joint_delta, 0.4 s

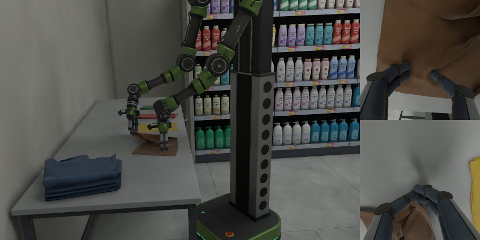R joints 16 9 63 42 -59 98, 522 -284 849, 0 0 -100, -68 -73 0, 0, tips 0 -12 142, 12 -4 144, -12 -2 144. L joints -29 22 38 44 -67 69, 443 -57 817, 0 0 -100, -49 -87 0, 40, tips 0 29 145, 12 -28 147, -12 -28 147. Torso joints 839. Base. Camera 1169 1355 1452, -48 -82 -30, -86 52 -4

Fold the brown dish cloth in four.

R507496506492501512500t500522489i500484490m500483490 L501503490504502493502t500500500i500498500m500499500 B500500500
